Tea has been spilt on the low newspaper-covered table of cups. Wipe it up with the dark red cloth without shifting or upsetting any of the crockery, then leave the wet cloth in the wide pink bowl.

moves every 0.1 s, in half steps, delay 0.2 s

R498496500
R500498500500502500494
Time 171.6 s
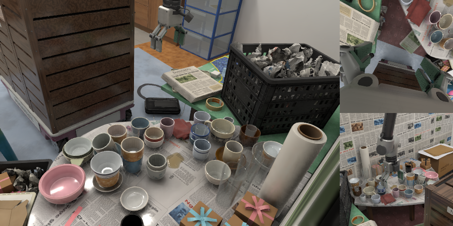C537 R505592481500600500429500429112

R507510485500518500500
R513524466500536500484
R521536449500552500500
R527540442500562500489
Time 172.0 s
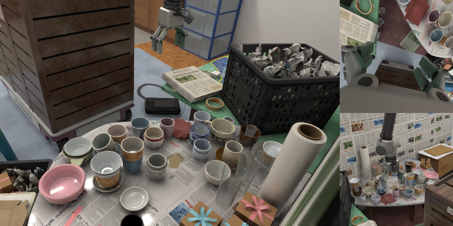C537 R507595477500600500421500439097

R527542438498566500500
R528544436498566500490
R527544438498566500500
R527544438498566498490
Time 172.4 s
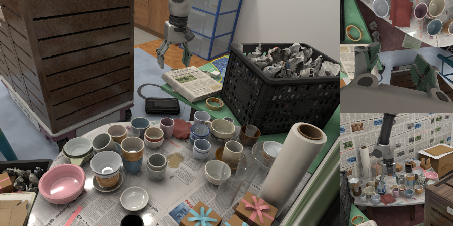C537 R513604464499600500402500482078

R528544436498566498500
R528544436500566500489
R527544438498566500500
R527544440498564500493
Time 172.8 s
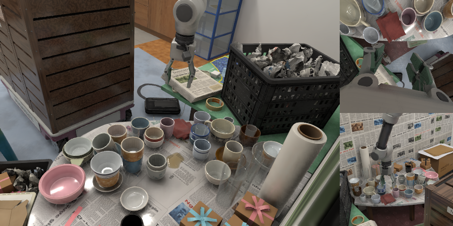C537 R518613452500600500403500525065

R524538446498558500500
R520530455498546498500
R512516474498528498500
hold
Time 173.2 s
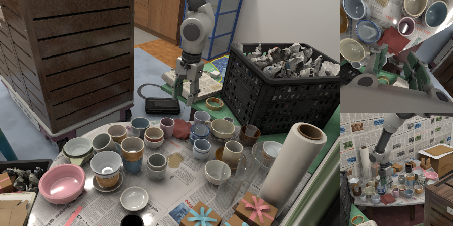C537 R524623439499600500426499568052

hold
hold
hold
hold
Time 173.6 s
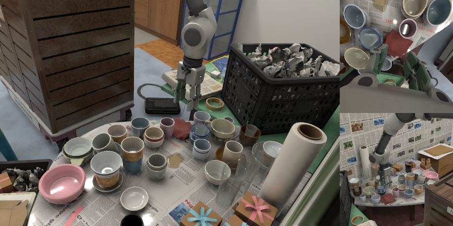C537 R525624438500600500430500571052

R498494502
hold
R500494502
hold
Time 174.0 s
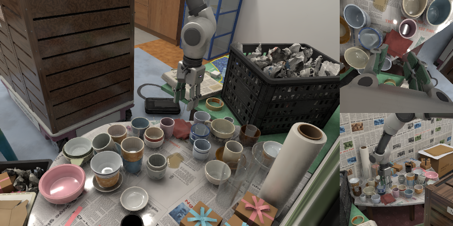C537 R525624438500600500429500571052

hold
hold
R497524503
R495552505
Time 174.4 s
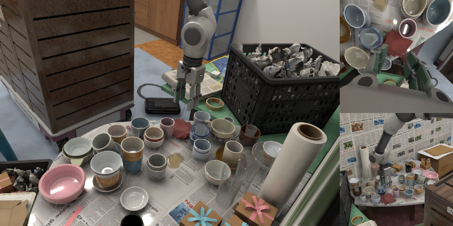C537 R525624438500600500429500571051

R493572505
R498576502
R498578502
R498572502
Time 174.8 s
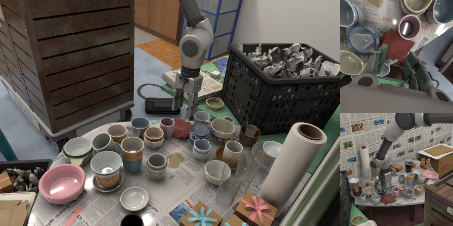C537 R524638439500600500429500571052

R498554502
R498536502
R500526500
R500522500500500500490
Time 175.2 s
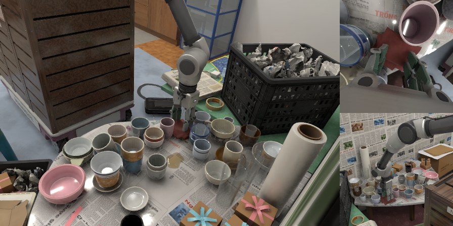C537 R524650439500600500429500571052

R500512500500500500490
R498502502500500500490
hold
R498504502
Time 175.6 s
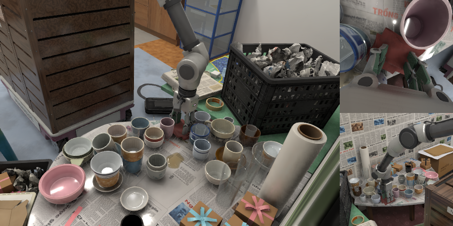C537 R524653439499600500429499571051

R498504502500500500490
R495504503500500500490
R495504503500500500490
hold
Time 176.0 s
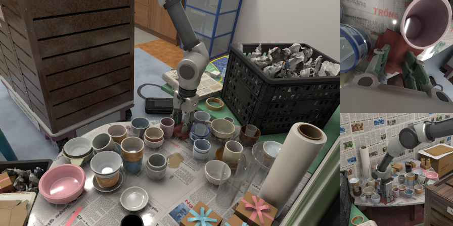C537 R524653439499600500429500571042

hold
R498506502500500500490
R498506502500500500490
R495506503500500500490
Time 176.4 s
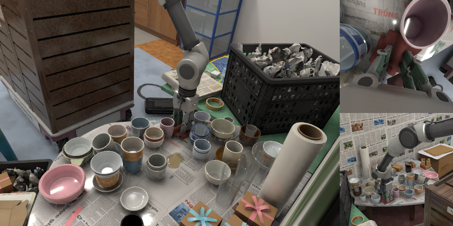C537 R525653439499600500429500571028

R495506503500500498492
hold
R496504501500500500500
hold
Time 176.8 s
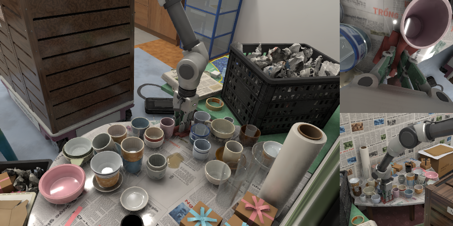C537 R525653439500600500429500571016

R498506502500500500492
R498508502500500500492
R495508503500500500495
R495508503500500500495
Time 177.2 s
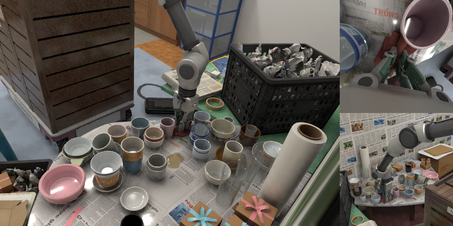C537 R525653438500600500429500571010

R495508503500500500495
hold
hold
hold
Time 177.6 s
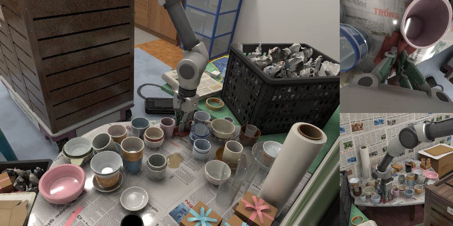C537 R525653439500600499429500571009

hold
hold
hold
hold
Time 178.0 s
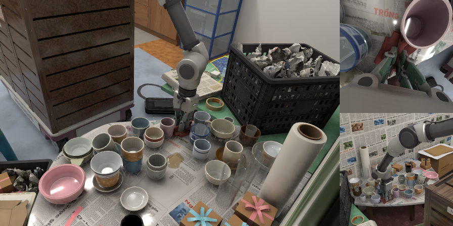C537 R525653439500600499429500571009

hold
hold
hold
hold
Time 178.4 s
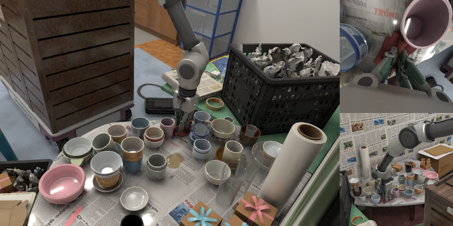C537 R525653439500600499429500571009

hold
hold
hold
hold
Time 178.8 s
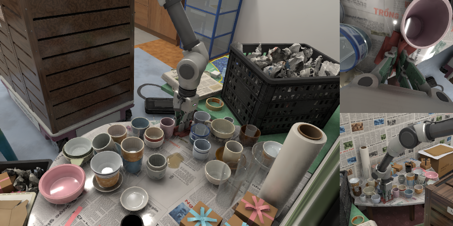C537 R525653439500600499429500571009

hold
hold
hold
hold
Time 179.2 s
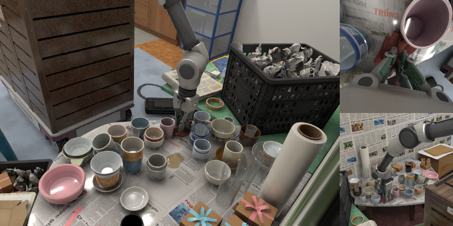C537 R525653439500600499429500571009

R495488503
R495466503
R498436502
R500410500
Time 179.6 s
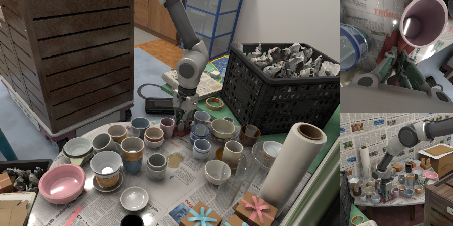C537 R524650439500600500430500571008

R500394500
R499392496
R498398479500498500500
R499412457
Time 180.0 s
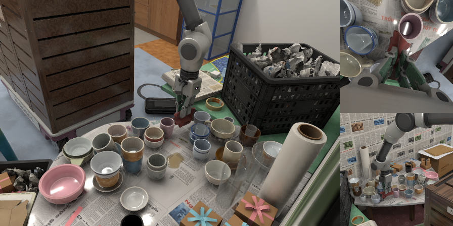C537 R524630438500600499429501571008

R497442428498496498500
R497472407495494495500
R495492399495494495500
R495496397495494495500
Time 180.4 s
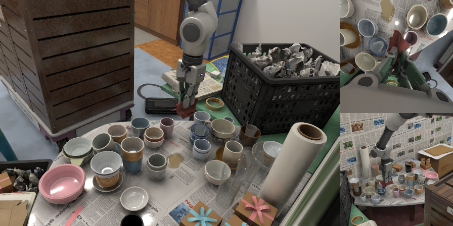C537 R524618424503600498427503569008

R495498397493494494500
R497504401493494492500
R499528420492496490500
R498552442490498488500
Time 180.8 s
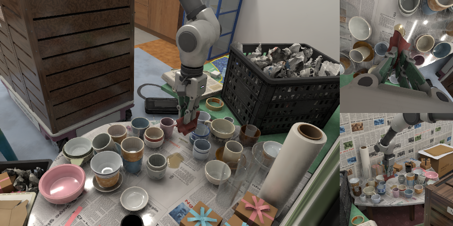C537 R523619403507600495425509565008

R500562471488498489500
R500558490490498490500
R502536500493500492500
R500512502
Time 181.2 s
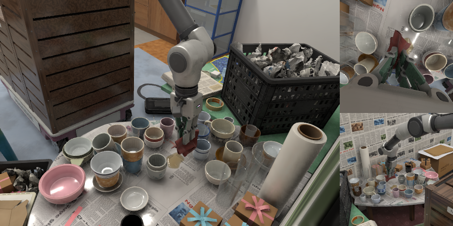C537 R523629395513599489425517563008

hold
hold
R500496502
hold
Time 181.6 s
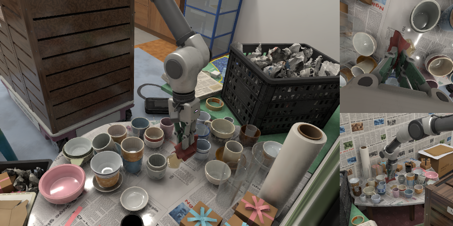C537 R523633394515598487425520563008

hold
hold
hold
hold
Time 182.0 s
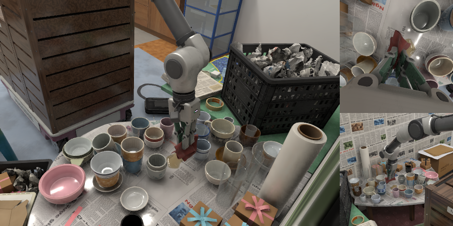C537 R523632394515598487425520563008

hold
hold
hold
hold
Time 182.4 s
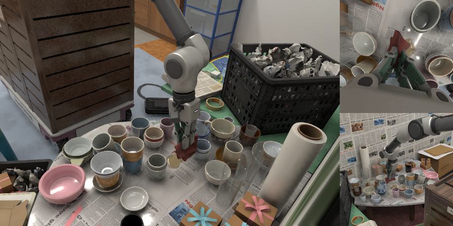C537 R523632394515598487425520563008

hold
hold
hold
hold
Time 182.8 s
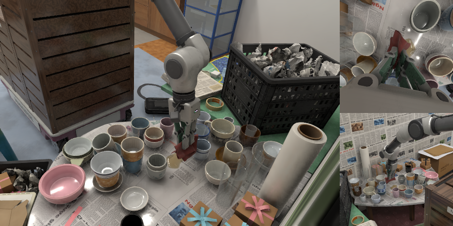C537 R523632394515598487425520563008

hold
hold
hold
hold
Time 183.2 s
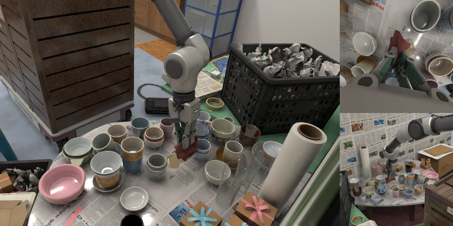C537 R523633394515598487425520563008

hold
hold
hold
hold
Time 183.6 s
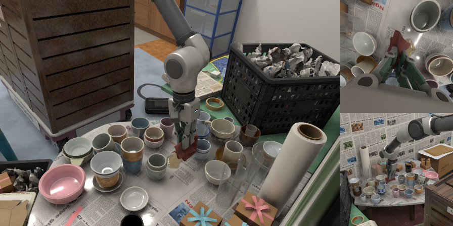C537 R523633394515598487425520563008

hold
hold
hold
hold
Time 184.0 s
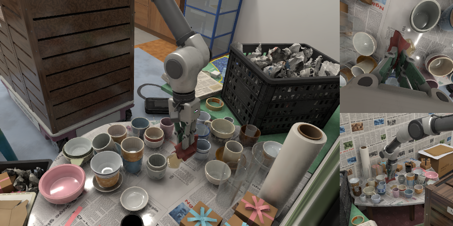C537 R523633394515598487425520563008

hold
hold
hold
hold
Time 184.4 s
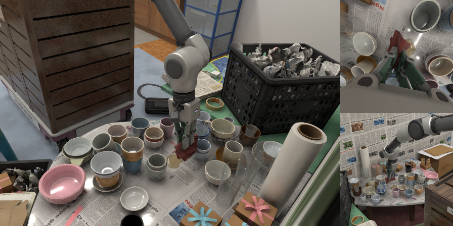C537 R523633394515598487425520563008

hold
hold
hold
hold
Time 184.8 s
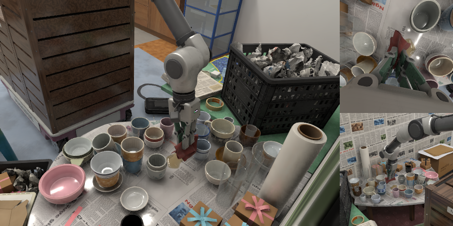C537 R523633394515598487425520563008

hold
hold
hold
hold
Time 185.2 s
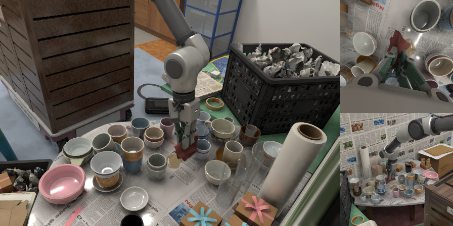C537 R523633394515598487425520563008

hold
hold
hold
hold
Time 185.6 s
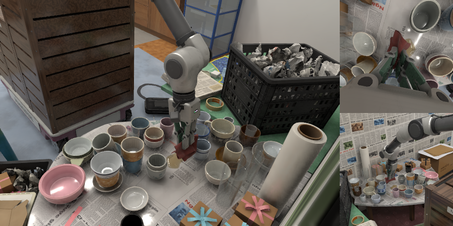C537 R523633394515598487425520563008

hold
hold
hold
hold
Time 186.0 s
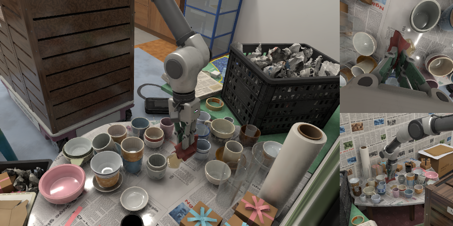C537 R523633394515598487425520563008

hold
hold
hold
hold
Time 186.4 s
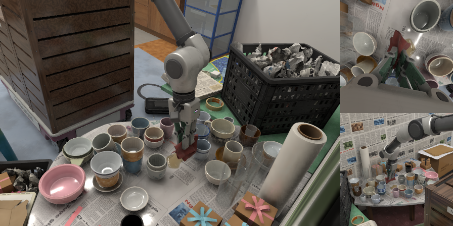C537 R523633394515598487425520563008

hold
hold
hold
hold
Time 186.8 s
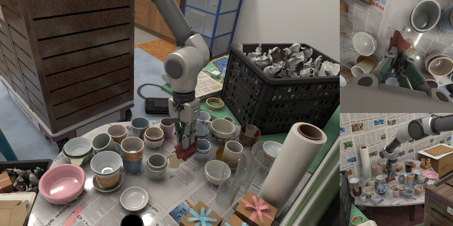C537 R523633394515598487425520563008

hold
hold
hold
hold
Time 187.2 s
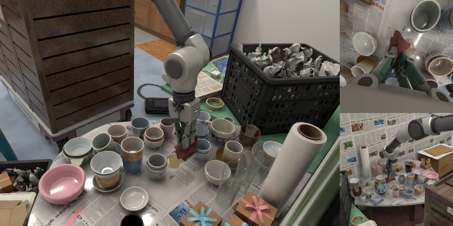C537 R523633394515598487425520563008

hold
hold
hold
hold
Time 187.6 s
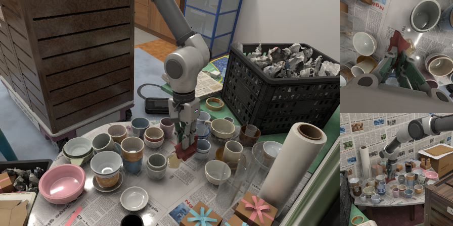C537 R523633394515598487425520563008

hold
hold
hold
hold
